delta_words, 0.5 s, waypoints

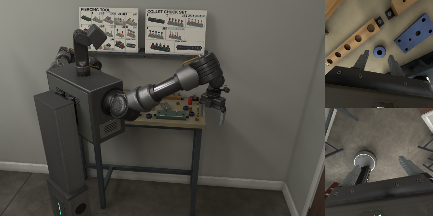R 248 715 1269, 0 100 0, 73 0 -68, 110. L -464 981 2017, 0 100 7, 60 6 -80, 55. Base. Camera 1032, 1 46 89, 100 -1 0

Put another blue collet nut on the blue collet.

R right 0 L right 1 down 35 tipnear 4 B500500500
